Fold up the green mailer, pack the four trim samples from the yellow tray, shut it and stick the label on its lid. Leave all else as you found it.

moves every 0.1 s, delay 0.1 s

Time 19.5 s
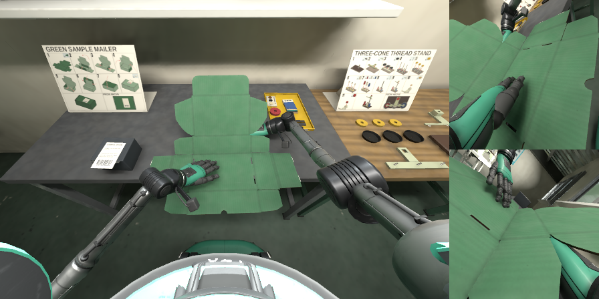C553 R523635359461592509408461497029t553603576i527641600m505653602r483642601l460621588e569574282 L478631304499600500439499421031t555397575i527357596m504344598r481355598l461379588e411593220 E500547

R491486482493498500500t504500497 L497513498497498501500i499501502
R493490479496499502500t507500497 L500518499501498498500i499500501m493515515
R496494476t508500497 L501521499504497496500m493515515r504503504
R497496475500499502500t508499497 L502522498505498495500i500500499m493516515e506499481
R499500476t508499497l500499500e519513478 L503523499505498495500i501500500m494516515r504502503e507499482
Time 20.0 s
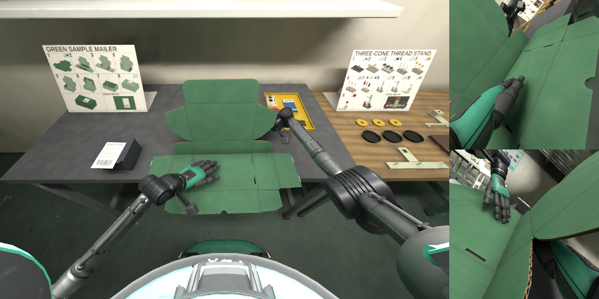C553 R519628351460592499408460498027t551605575i527641600m505653602r483642601l460621588e574579276 L479633305505599509440510420031t555397575i526356597m504345600r481356599l461379588e410592215 E500547

R500503478t509498497 L504523499505498495500i501499499e506500486
R501507479t511497498 L502519498502498498500i501501501r504503503
R501510480t506498499r500499500l499504495 Li500501500m497515515
R501511484504499500500t507497500r500503496 Li500500499
R501510487510499500500t506497500 L498511498i500501501m498516515r504503503
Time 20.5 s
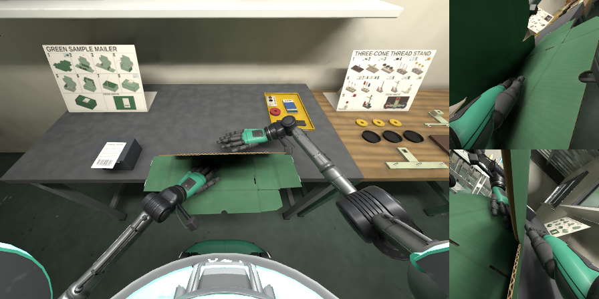C553 R518629341459591499409459497027t556605572i527641600m505653602r483641602l461619590e581584266 L481638306515596524445528422031t555397575i527356596m501346601r482355598l461379588e412591207 E500547

R501511489513499501500t507497501 Lm499515514
R500514488512498501500 Lm499516515r503502503
R499514490508498499500t510495502 Lm500515514
R499512492t513493504l500502497 Lm501516515r501502502l500501501
Rt515492506i500502497 Ll499498497
